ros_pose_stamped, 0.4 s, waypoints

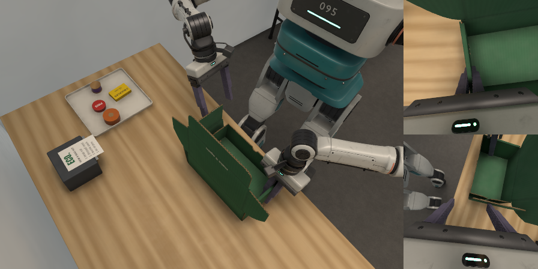R 403 -134 136, 5 39 -92, 100 -5 4, 100. L 494 151 19, 22 -3 -98, -14 -99 0, 9. Base. Camera 925 217 947, -42 -33 -85, -66 75 4
right_pose: {position: {x: 0.4025, y: -0.1339, z: 0.1360}, orientation: {x: -0.706, y: -0.678, z: -0.160, w: 0.126}}
right_gripper: {position: 0.0998}
left_pose: {position: {x: 0.4943, y: 0.1514, z: 0.0190}, orientation: {x: 0.992, y: -0.068, z: 0.109, w: 0.006}}
left_gripper: {position: 0.0089}
base: {forward: 0.0000, left: 0.0000, turn_left: 0.000}

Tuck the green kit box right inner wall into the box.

right_pose: {position: {x: 0.4198, y: -0.0923, z: 0.1323}, orientation: {x: -0.591, y: -0.804, z: -0.061, w: -0.028}}
right_gripper: {position: 0.0898}
left_pose: {position: {x: 0.4943, y: 0.1514, z: 0.0192}, orientation: {x: 0.991, y: -0.068, z: 0.111, w: 0.006}}
left_gripper: {position: 0.0040}
